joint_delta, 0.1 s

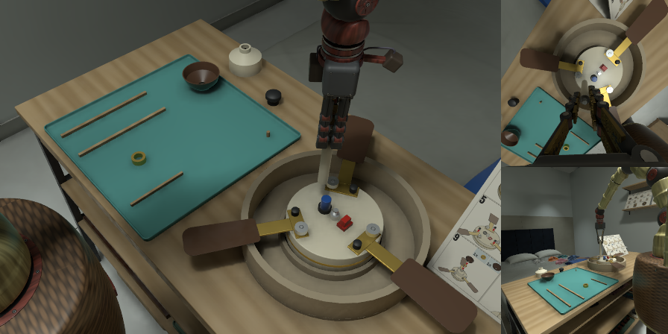R joints 11 20 22 87 1 50 -150, 633 -112 242, 1 1 -100, -66 -75 -1, 18. Torso joints 254. Base. Camera 135 -542 868, 40 54 -74, 79 -61 -1

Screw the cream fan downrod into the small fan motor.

R543498500501495503378482 B500500500
